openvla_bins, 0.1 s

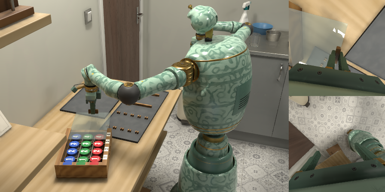R 361 -264 2205, -1 88 48, 72 34 -61, 110. L -261 76 1702, -1 88 48, -1 -48 88, 11. Base. Camera 1820, 1 -88 -48

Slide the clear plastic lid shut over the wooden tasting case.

128 128 128 128 128 128 255 128 135 115 128 128 128 0 128 128 128
